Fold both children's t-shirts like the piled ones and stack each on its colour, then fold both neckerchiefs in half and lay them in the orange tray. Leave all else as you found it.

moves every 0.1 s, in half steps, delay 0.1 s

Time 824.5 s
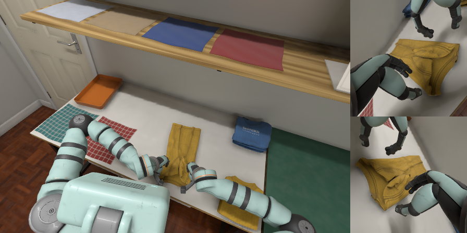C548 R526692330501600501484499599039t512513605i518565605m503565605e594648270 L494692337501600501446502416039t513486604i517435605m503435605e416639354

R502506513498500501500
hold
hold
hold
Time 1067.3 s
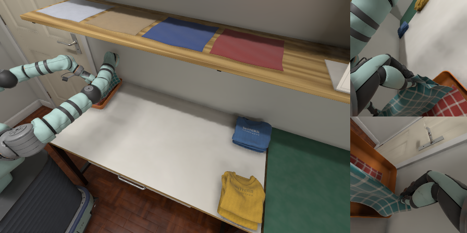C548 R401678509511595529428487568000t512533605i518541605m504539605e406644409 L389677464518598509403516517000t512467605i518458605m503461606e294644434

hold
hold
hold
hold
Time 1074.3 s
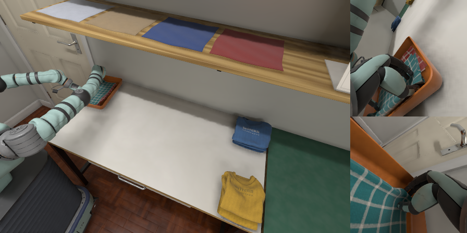C548 R374705517511595529428487568025t513520604i518558605m503558605e388657417 L360706472518598509403517517024t513479604i518442605m503442605e263661444

R497494492m500499500
hold
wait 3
R499496491
R501494490
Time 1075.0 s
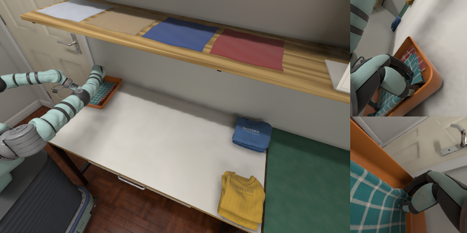C548 R373705517511595529428487568023t513522604i518557605m503557605e387657417 L360706472518598509403517517024t513479604i518443605m503443605e263661444

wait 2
R497496492
hold
R497492492 L498492497
R497486492 L498486497
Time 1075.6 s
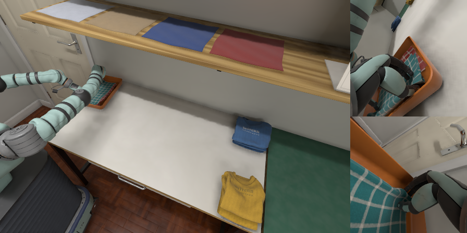C548 R374705516511595529428487568023t513522604i518557605m503557605e388657416 L360706472518598509403517517024t513479604i518443605m503443605e263661444

R497480492 L498482497
R496478491 L496480498
R497478492 L496480498
R496480493 L496480498
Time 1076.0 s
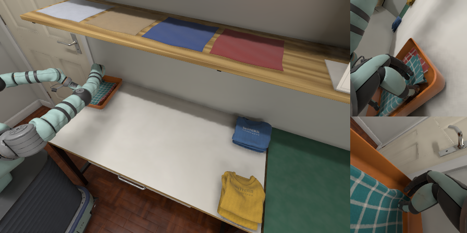C548 R373702516511595529428487568023t513522604i518557605m503557605e390655416 L360703472518598509403517517024t513479604i518443605m503443605e263660444

R496480493 L496482498
R497480492 L499482498
R497480492 L499480498
R497480492 L498480497
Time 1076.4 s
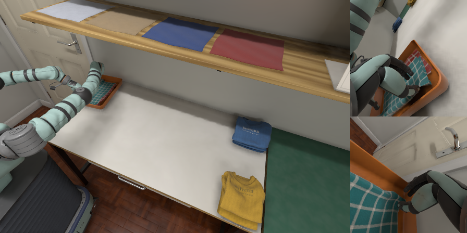C548 R373698516511595529428487568023t513522604i518557605m503557605e391653416 L360699472518598509403516517024t513479604i518443605m503443605e262657445

R501474487 L499474491
R507466478497500502500 L505466482
R513460472494500502500e522474493 L511462476
R514458470494500502500 L510460475
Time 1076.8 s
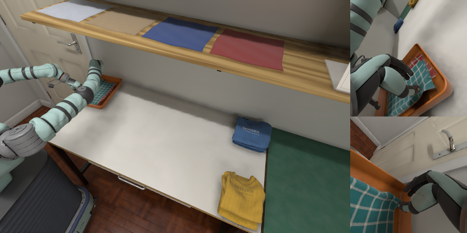C548 R374694514510595528428488568023t513522604i518557605m503557605e395651415 L360694470518598509403517517024t513479604i518443605m503443605e262655445

R514460470492500503500 L510460475
R513460472492500503500 L510460475
R514460474494500502500 L510460475
R513460472492500503500 L510460475
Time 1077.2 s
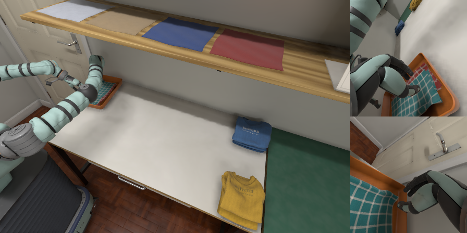C548 R378685508509597523428490569023t513522604i518557605m503557605e404643411 L363685464518598509403516517024t513479604i518443605m503443605e263648445

R509468477 L509468480
hold
hold
hold
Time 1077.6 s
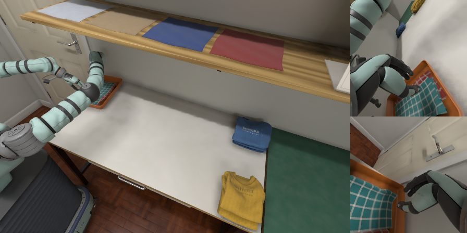C548 R380680505508598520429491569023t513522604i518557605m503557605e406641409 L365680461518598509403516517024t513479604i518443605m503443605e264645445

hold
L498496497
R497496499
hold
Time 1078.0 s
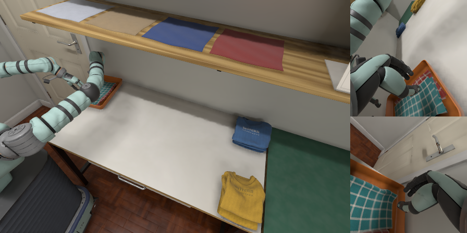C548 R380680505508598520429492569023t513522604i518557605m503557605e405641410 L365680461518598509403517517024t513479604i518443605m503443605e264645445

hold
hold
R499492465498500501500t500495500i500505500m500506500 L476492485498498501500t500505500i500495500m500494500
R498486435498500504500t500489500i500511500m500511500 L454488473497498502500t500511500i500489500m500488500e453484505
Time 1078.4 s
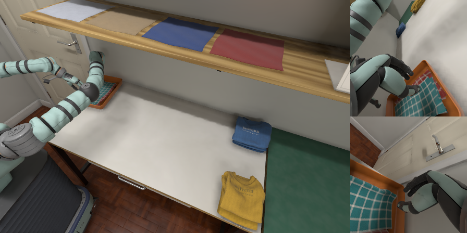C548 R379680505508598520429492569023t513522604i518557605m503557605e405641410 L365680462518598509403517517024t513479604i518443605m503443605e264645445

R499484422496500505500t500485500i500515500m500515500e561480451 L446486468497498502500t500516500i500484500m500484500
R498486420496500505500t500483500i500517500m500517500 L443484468497498502500t500518500i500483500m500483500
R497488423493500504500t500482500i500517500m500518500 L443486471498498504500t500518500i500483500m500483500
R497488426493502504500t500482499i500514500m500517500 L445488471496498505500t500516499i500485499m500484500
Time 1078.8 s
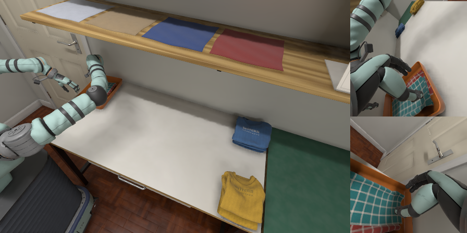C548 R379678490505598518429491570053t513507604i518573605m503573605e419637398 L354678455517598508402516515055t513494604i518426605m503426605e252641446

R498488425496502505500i500509500 L445488471495498503500
R498486425496500505500i500505499 L445488471495498503500i500495499
R498486425493500504500 L446486468
R498488425493500504500 L446486468497498502500
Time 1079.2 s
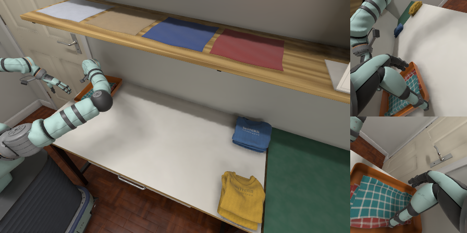C548 R379676474502599515430490571081t513490603i518588605m503589605e428633386 L342676449514599505402514512081t513510603i518411604m503411605e240638445

R498488425495500503500e524480449 L445488471495498503500
R498486425495500503500 L445488471496498505500
R498486425494500506500 L445486471496498505500
R498488425494500506500 L447486470
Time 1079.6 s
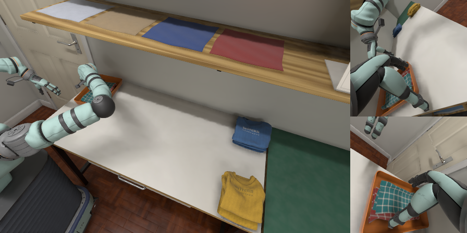C548 R379673455499599512431491572081t513489603i518589604m503589605e435629370 L329673442512599503401511510081t513510603i518410604m503411605e226634440

R498486425495500503500 L447488470497498502500
R498486425495500503500 L447488470495498503500
R497488426494500506500 L447488470495498503500
R497488430 L449488473496498505500
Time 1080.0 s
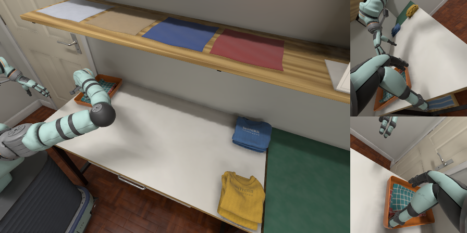C548 R379671439495600509432490572081t513489603i518589604m503589605e438626357 L317671436510599501401510508081t513510603i518410604m503411605e215631434

R499492455497500502500 L469492482
L491496494
hold
hold
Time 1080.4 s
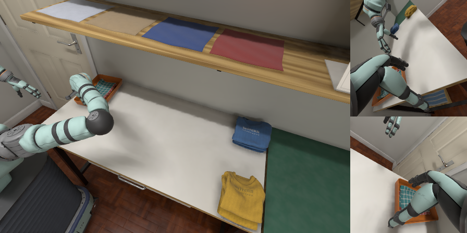C548 R379670431494600507432490573081t513489603i518589604m503589605e439625352 L311670432508600500401508507081t513510603i518410604m503411605e212630432

hold
hold
hold
R499496498 L499496496
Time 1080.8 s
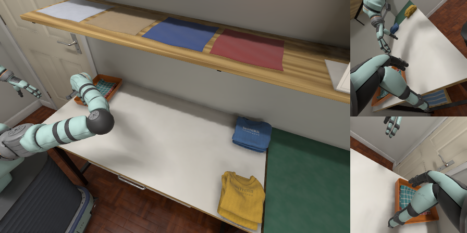C548 R379670432494600507432491573081t513489603i518589604m503589605e439625352 L312670433508600499401508508081t513510603i518410604m503411605e212630432

hold
R499496498
hold
hold
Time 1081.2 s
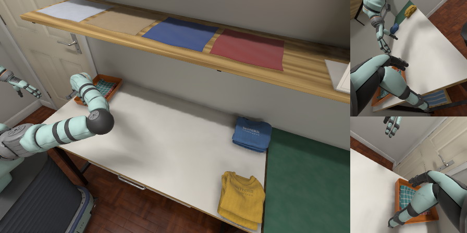C548 R379670432494600507432491572081t513489603i518589604m503589605e439625352 L312670433508600499401508508081t513510603i518410604m503411605e212630432

hold
hold
hold
hold
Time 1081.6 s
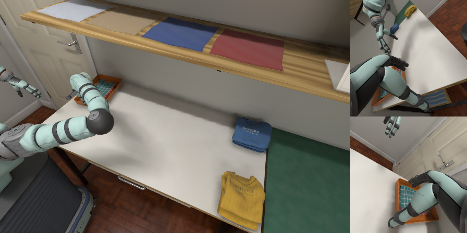C548 R379670432494600507432491572081t513489603i518589604m503589605e439625352 L312670433508600499401508508081t513510603i518410604m503411605e212630432

hold
hold
hold
hold
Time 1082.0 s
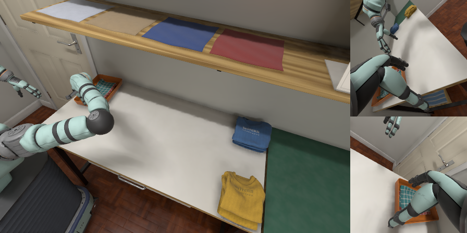C548 R379670432494600507432491572081t513489603i518589604m503589605e439625352 L312670433508600499401508508081t513510603i518410604m503411605e212630432

done
